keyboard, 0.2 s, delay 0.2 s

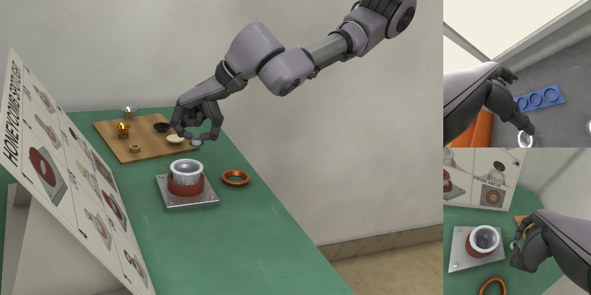R -31 351 757, 0 100 0, -94 0 33, 6, tips 15 30 108, 22 58 110, 5 43 68, -12 41 60, -27 39 54. L 162 182 -132, 0 100 0, 84 0 55, 96, tips 15 12 123, 26 -105 124, 5 -106 125, -16 -106 122, -40 -102 103. Base. Camera 437, 3 43 90, 100 -6 0

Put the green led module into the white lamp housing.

R> a3 f6 s15 x6
